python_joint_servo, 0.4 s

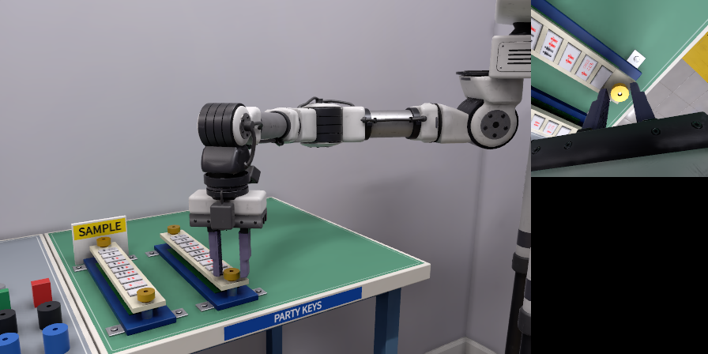R joints -23 89 -83 68 -92 97 167, 584 532 875, -2 0 -100, -97 -24 2, 32. Torso joints 580. Base. Camera 239 1177 1186, 39 -89 -22, -92 -40 -1
arm.servo_j([-0.406, 1.554, -1.440, 1.179, -1.613, 1.689, 2.915])
arm.gripper.move(0.032)
torso.move(0.580)
base.move(0.000, 0.000, 0.000)

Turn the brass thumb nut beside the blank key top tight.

arm.servo_j([-0.408, 1.564, -1.455, 1.176, -1.600, 1.681, 2.198])
